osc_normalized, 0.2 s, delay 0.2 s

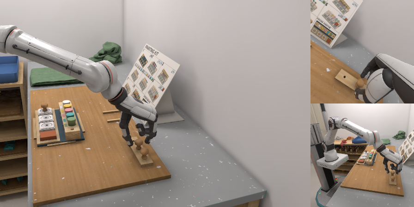R 826 -96 865, 0 0 -100, 97 23 0, 24, tips 21 35 176, 21 99 178, 9 62 105, -14 57 94, -31 55 85. Base. Camera 733 -1030 1416, 14 91 -40, 99 -14 4

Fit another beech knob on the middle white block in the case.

[0.000, 0.000, 0.000, 0.000, 0.000, 0.000, 0.76, 0.000, 0.013, 0.000, 0.000, -0.017, -0.006, 0.000, 0.000, 0.000, 0.000, 0.000, 0.000, 0.000, 0.000, 0.000, 0.000, 0.000, 0.000]
